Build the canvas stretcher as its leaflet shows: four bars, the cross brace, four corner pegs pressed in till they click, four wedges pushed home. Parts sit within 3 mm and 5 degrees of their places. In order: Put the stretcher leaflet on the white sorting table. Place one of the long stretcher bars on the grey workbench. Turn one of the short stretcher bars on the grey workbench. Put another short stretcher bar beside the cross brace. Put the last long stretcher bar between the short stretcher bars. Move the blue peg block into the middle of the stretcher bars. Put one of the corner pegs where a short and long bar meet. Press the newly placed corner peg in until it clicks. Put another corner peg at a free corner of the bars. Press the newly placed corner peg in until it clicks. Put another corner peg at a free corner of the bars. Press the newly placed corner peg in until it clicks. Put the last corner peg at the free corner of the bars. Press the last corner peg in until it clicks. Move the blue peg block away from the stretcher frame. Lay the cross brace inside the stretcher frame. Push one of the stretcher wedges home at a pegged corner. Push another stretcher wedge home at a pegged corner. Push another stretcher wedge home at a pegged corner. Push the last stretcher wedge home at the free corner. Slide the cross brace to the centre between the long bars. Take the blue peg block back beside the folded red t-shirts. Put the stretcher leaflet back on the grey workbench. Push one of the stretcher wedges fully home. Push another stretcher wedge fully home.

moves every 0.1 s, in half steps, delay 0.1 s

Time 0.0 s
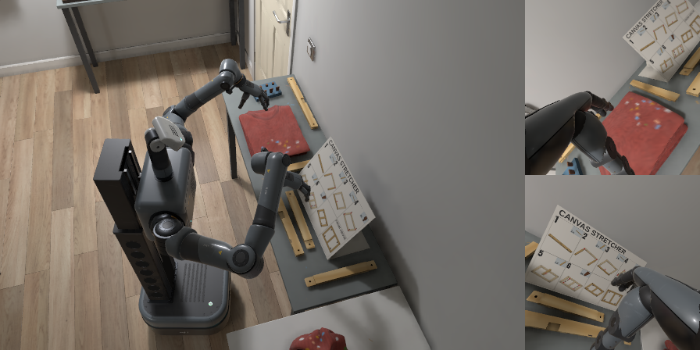C552 R532825481500600499600500500096t517487622i529606624m506607625r482607621e493793394 L494833607501600500400501499096t517513622i529394623m506393625r482393621e404844597

hold
R500494500 L500494500
R500482500e500484500 L500482500e500484500
R500468500e500466500 L500468500e499466498
R499456498e500456500 L499456498e500456500
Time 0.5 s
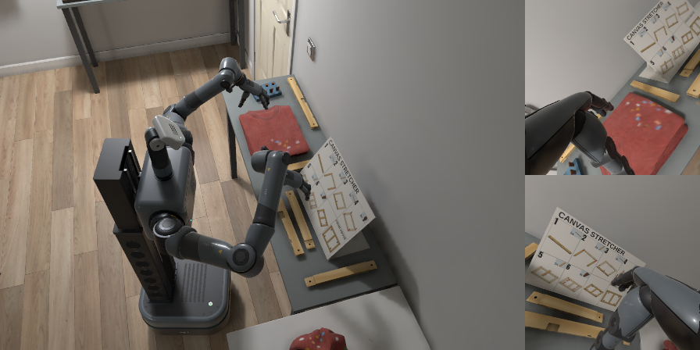C552 R532822481500600499600500500096t517487622i529606624m506607625r482607621e493791394 L494830608501600500400501499096t517513622i529394623m506393625r482393621e404842598

R497448499e498454501 L497448499e503454503
R500450500e498456501 L500452500e503456503
R500458500e500460500 L500458500e501460502
R500464500e500464500 L500462500e500462500
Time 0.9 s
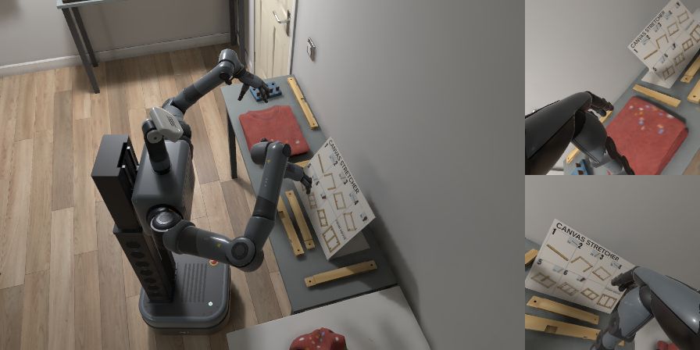C552 R532811481500600499600500500096t517487622i529606624m506607625r482607621e492781394 L494819607501600500400501499096t517513622i529394623m506393625r482393621e404832598

R500464500e500464500 L500464500e499462498
R500462500e500460500 L500462500e499462498
R500464500e499460498 L500464500e497462497
R500478500e501470497 L500478500e494472496
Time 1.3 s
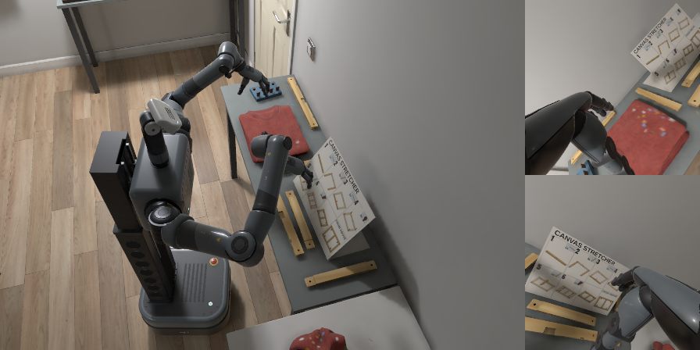C552 R532803481500600499600500500096t517487622i529606624m506607625r482607621e492773394 L494811607501600500400501499096t517513622i529394623m506393625r482393621e404824598

hold
hold
hold
hold
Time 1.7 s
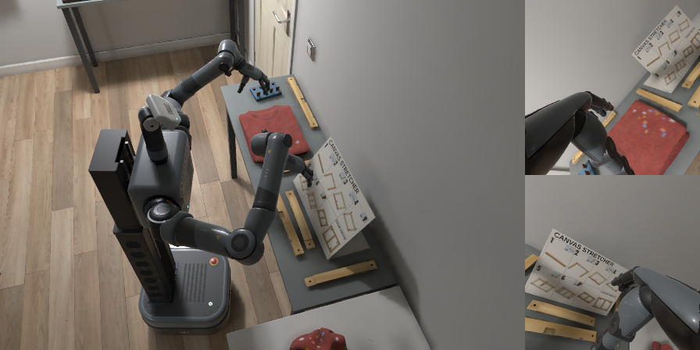C552 R532801481500600499600500500096t517487622i529606623m506607625r482607621e493769394 L494809607501600500400501499096t517513622i529394623m506393625r482393621e404820597

hold
R499498498 L499498498
L505498496
L517498488502502499500
L532500479503506497500
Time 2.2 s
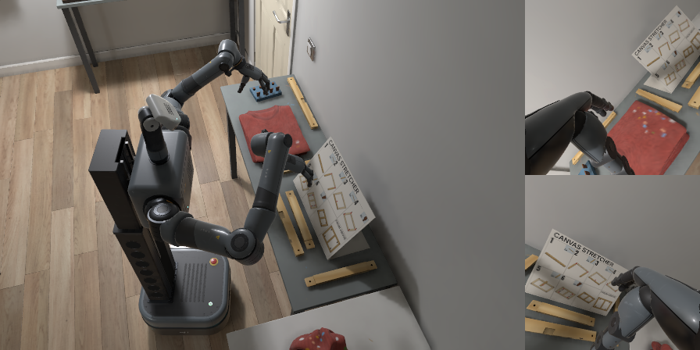C552 R532801481500600499600500500096t517487622i529606623m506607625r482607621e492769394 L495809607501600500400501499096t517513622i529394623m506393625r482393621e404820598

L545500468503508497500e514482511
L553500458503510497500e520474515
L562504448504512494500e525472515
L568508438504514494500e527468516
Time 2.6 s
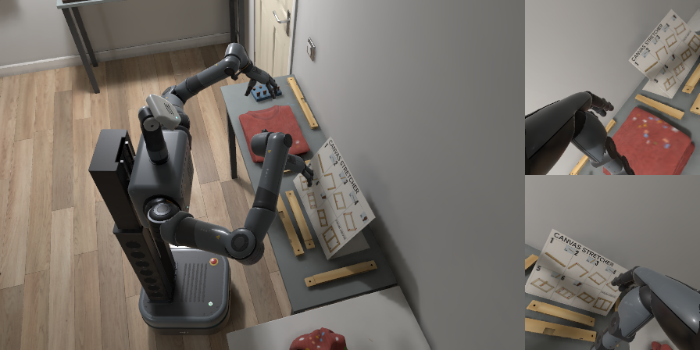C552 R532801481500600499600500500096t517487622i529606623m506607625r482607621e492769394 L504809601503600502400503505096t517513622i529394623m506393625r482393621e408816600

L571512428504514494500e532462516
L571520419504516494500e533458516
L568528414502518495500e535452515
L560536411503518497500e534448513
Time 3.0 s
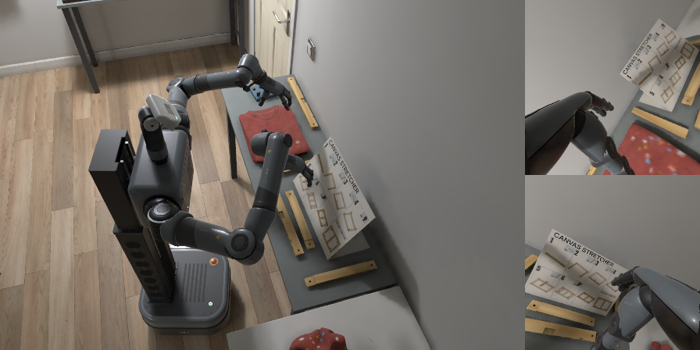C552 R532801481500600499600500500096t517487622i529606623m506607625r482607621e492769394 L520812585507600506401506516096t517513622i529394623m506393625r482393621e415807604

L551546413503516497500e533442509
L540556418501516497500e531436506
L526566427500516500500e528438503
L515572442501512502500e527432496
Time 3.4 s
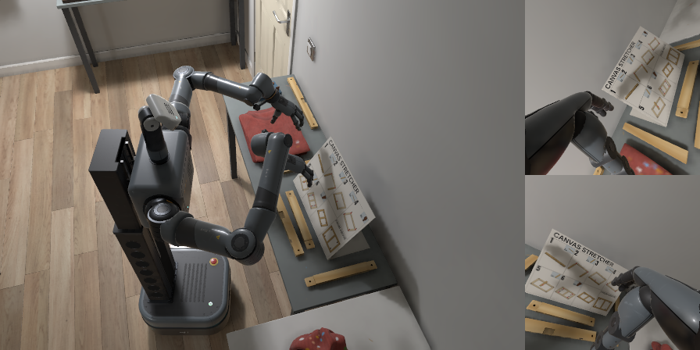C552 R532801481500600499600500500096t517487622i529606623m506607625r482607621e492769394 L532822567508599507404506529096t517513622i529394623m506393625r482393621e423793606

L505574458501510502500e521426493
L493572475501512502500e515430489
L482566489501510502500e510426484
L472562506501506502500
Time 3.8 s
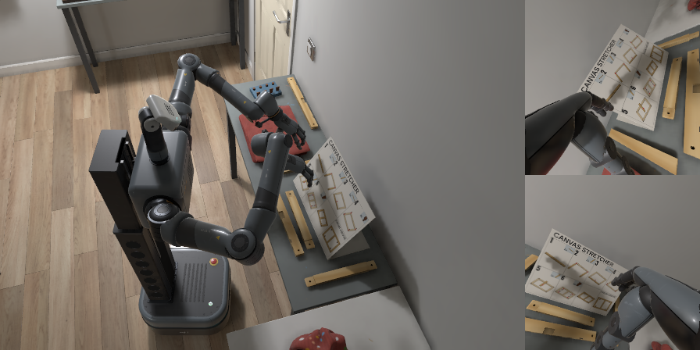C552 R532801481500600499600500500096t517487622i529606623m506607625r482607621e492769394 L533838557507599509407503538096t517513622i529394623m506393625r482393621e429776604

L465554525502504504500e500426476
L459546536501502506500e495436476
L455532547e489434470
L446526555498496505500e484434465
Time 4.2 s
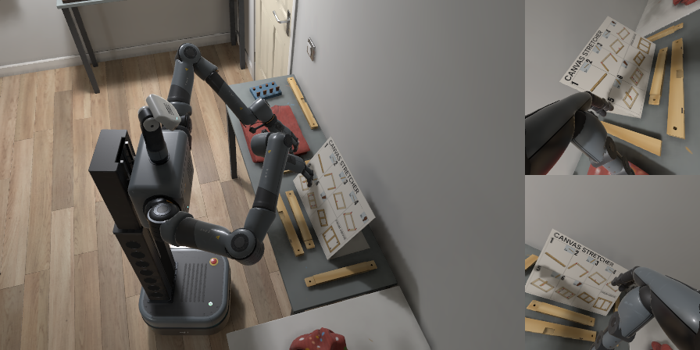C552 R532801481500600499600500500096t517487622i529606623m506607625r482607621e492769394 L526850562504599510409500541096t517513622i529394623m506393625r482393621e429760599

L445512558495492504500
L445504558495490504500
L446498555495490504500
L450494549495488502500
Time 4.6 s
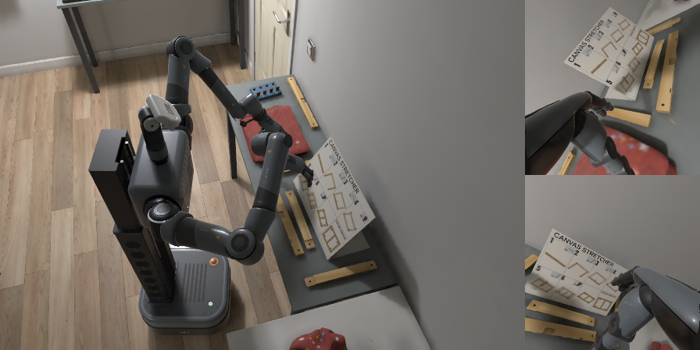C552 R532801481500600499600500500096t517487622i529606623m506607625r482607621e492769394 L514853574501600508407498537096t517513622i529394623m506393625r482393621e424747591

L452490544496488500500e474468472
L456486538496490500500e475474474
L460486533496490500500
L468488526496492500500
